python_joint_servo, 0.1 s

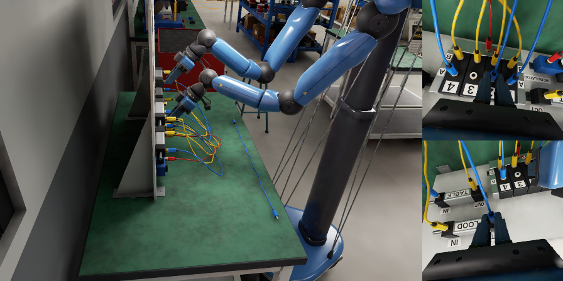R joints -9 22 103 -5 -85 7, 671 -148 277, 64 0 -76, 0 100 0, 13. L joints -28 25 76 -19 -66 29, 673 -24 160, 64 -1 -77, 1 100 0, 13. Torso joints 804. Base. Camera 729 1107 783, -17 -83 -54, -99 15 7
right.servo_j([-0.150, 0.385, 1.801, -0.096, -1.491, 0.129])
right.gripper.move(0.013)
left.servo_j([-0.487, 0.445, 1.321, -0.328, -1.145, 0.514])
left.gripper.move(0.013)
torso.move(0.804)
base.move(0.000, 0.000, 0.000)

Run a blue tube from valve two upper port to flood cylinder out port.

right.servo_j([-0.150, 0.383, 1.807, -0.099, -1.496, 0.127])
right.gripper.move(0.000)
left.servo_j([-0.489, 0.442, 1.325, -0.335, -1.147, 0.522])
left.gripper.move(0.000)
